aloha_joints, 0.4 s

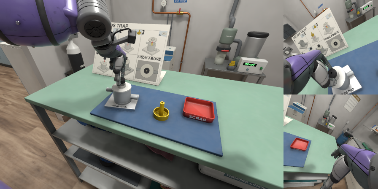R joints 162 49 -77 131 -81 115 -76, 388 -161 217, 0 0 -100, 91 -42 0, 96, tips 15 -12 123, 21 106 124, 4 106 125, -13 107 122. L joints -7 125 53 112 80 -70 70, 555 259 116, -1 0 -100, -96 -28 1, 20, tips 14 -22 124, 15 -71 125, 7 -44 64, -10 -42 56. Torso joints 285. Head 22 34. Camera 204 34 325, 77 31 -56, 38 -93 0
[-0.131, 2.177, 0.926, 1.949, 1.402, -1.229, 1.228, 0.21, 0.014, -0.022, 0.124, 0.015, -0.071, 0.125, 0.007, -0.044, 0.064, -0.010, -0.042, 0.056, 2.821, 0.850, -1.341, 2.291, -1.415, 2.001, -1.335, 1.00, 0.015, -0.012, 0.123, 0.021, 0.106, 0.124, 0.004, 0.106, 0.125, -0.013, 0.107, 0.122, 0.285, 0.385, 0.595]

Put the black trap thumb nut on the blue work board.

[-0.242, 2.029, 1.038, 1.775, 1.850, -0.990, 0.063, 0.24, 0.014, -0.021, 0.124, 0.015, -0.072, 0.125, 0.007, -0.043, 0.072, -0.010, -0.040, 0.064, 2.821, 0.850, -1.342, 2.291, -1.415, 2.001, -1.335, 1.00, 0.015, -0.012, 0.123, 0.021, 0.106, 0.124, 0.004, 0.106, 0.125, -0.013, 0.107, 0.122, 0.285, 0.386, 0.595]
